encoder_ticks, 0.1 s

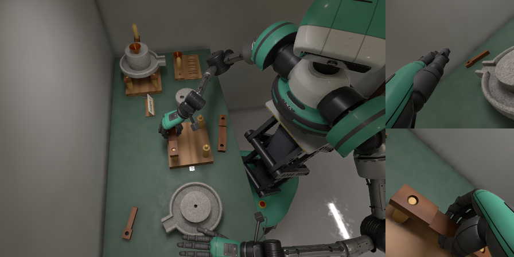R joints 33 45 -37 118 21 -88 60, 497 -209 112, 0 -1 -100, 96 -28 1, 30, tips 15 25 124, 20 70 125, 4 70 125, -12 69 122, -27 68 110. L joints 20 57 -24 101 76 -27 -21, 569 251 119, 40 -24 -89, -75 46 -46, 29, tips 55 -104 74, 27 -143 97, 5 -153 102, -18 -145 98, -40 -123 85. Torso joints 258. Base. Camera 653 325 976, -24 -50 -83, -90 44 0
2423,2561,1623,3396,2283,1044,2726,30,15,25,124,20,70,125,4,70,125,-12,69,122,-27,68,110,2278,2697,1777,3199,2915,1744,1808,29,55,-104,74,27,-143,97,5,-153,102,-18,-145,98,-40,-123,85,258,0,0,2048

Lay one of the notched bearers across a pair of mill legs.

2419,2562,1622,3393,2283,1048,2726,17,15,24,124,20,69,125,4,69,125,-12,68,122,-28,68,110,2280,2696,1777,3199,2914,1743,1809,30,56,-104,75,27,-143,97,4,-153,102,-18,-145,98,-40,-123,85,258,0,0,2048
